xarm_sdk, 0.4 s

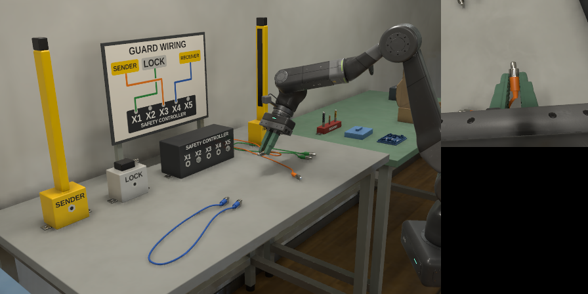R 615 -152 85, 41 42 -81, 71 -70 0, 13. Base. Camera 571 1284 569, 13 -94 -31, -99 -12 -3
arm.set_servo_cartesian([615.4, -152.1, 84.7, -180.0, -35.7, 45.4])
arm.set_gripper_position(102)
base.move(0.0, 0.0, 0.0)

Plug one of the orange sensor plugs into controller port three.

arm.set_servo_cartesian([650.9, -151.1, 81.7, -180.4, -35.6, 28.1])
arm.set_gripper_position(3)
